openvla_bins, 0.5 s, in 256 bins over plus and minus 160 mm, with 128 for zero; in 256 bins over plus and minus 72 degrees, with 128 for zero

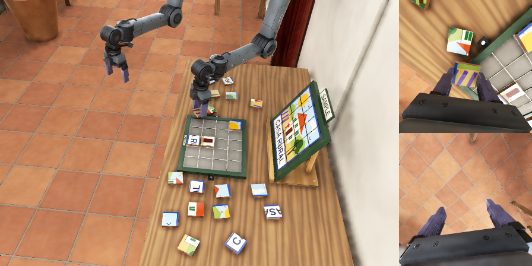R -385 -270 1570, -3 71 70, 81 43 -39, 94. L 2 -106 1488, -4 71 71, 49 63 -60, 54. Base. Camera 1873, 3 -71 -71

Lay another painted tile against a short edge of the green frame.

128 128 128 128 128 128 255 160 157 110 127 167 167 121 128 128 128
